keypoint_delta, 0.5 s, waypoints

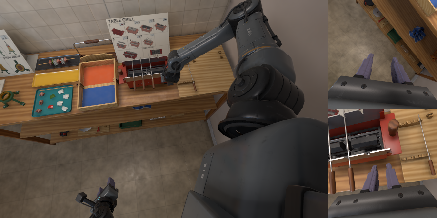R 24 766 507, -8 87 49, 99 0 16, 23. L -258 722 -90, -31 87 39, 66 -10 74, 46. Base. Head -69 69. Camera 933, 0 93 36, 100 0 0

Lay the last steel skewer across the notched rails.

R690556523499501500499501500 L500500500 B500500500
